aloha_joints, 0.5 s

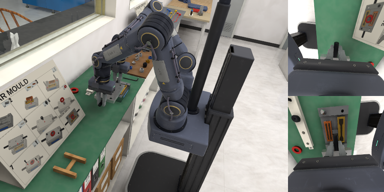R joints -1 47 48 104 -52 69 -17, 391 5 93, 1 1 -100, -100 -2 -1, 15. L joints 2 18 9 117 -30 52 -63, 387 211 90, 0 0 -100, 100 2 0, 15. Torso joints 509. Base. Camera 45 984 724, 16 -81 -56, -95 -27 13
[0.043, 0.315, 0.153, 2.036, -0.516, 0.900, -1.103, 0.13, -0.009, 0.816, 0.843, 1.818, -0.914, 1.205, -0.293, 0.13, 0.509, 0.000, 0.000, 0.000]

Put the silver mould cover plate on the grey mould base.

[-0.187, 0.472, 0.215, 1.977, -0.532, 0.913, -0.804, 0.00, 0.295, 0.633, 0.866, 1.972, -0.881, 1.131, -0.513, 0.00, 0.510, 0.000, 0.000, 0.000]
